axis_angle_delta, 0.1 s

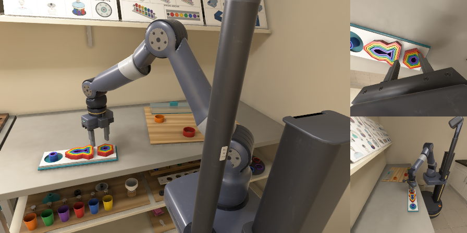R 432 350 70, 1 1 -100, 45 -89 0, 52. Base. Camera -360 388 558, 82 -37 -44, -38 -92 7

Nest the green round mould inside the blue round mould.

position: -0.3 -7.0 -0.1; rotation: -0.01 0.00 -1.00 8.5
base: 0.0 0.0 0.0
